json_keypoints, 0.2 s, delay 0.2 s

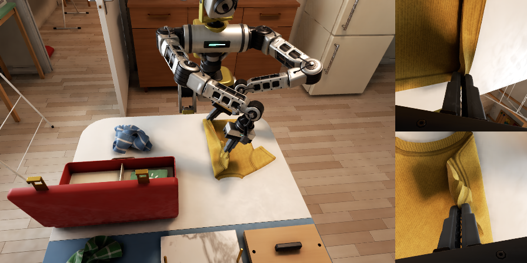R 505 3 61, 0 -36 -93, 0 -93 36, 4. L 277 -36 36, 0 -60 -80, 0 -80 60, 4. Base. Camera 1215 -224 841, -72 10 -68, 11 99 3
{"right": {"points": [505.3, 45.3, 173.0, 505.2, 13.7, 56.6, 505.2, -8.6, 65.1]}, "left": {"points": [277.1, 36.2, 131.5, 276.6, -45.9, 43.1, 276.6, -26.5, 28.4]}, "base": [0.0, 0.0, 0.000]}

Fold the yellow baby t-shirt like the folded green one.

{"right": {"points": [505.0, 63.8, 137.6, 504.7, 25.2, 23.2, 504.7, 1.7, 34.1]}, "left": {"points": [276.6, 53.1, 108.5, 276.5, -40.9, 32.9, 276.6, -22.8, 14.7]}, "base": [-0.1, 0.0, 0.000]}
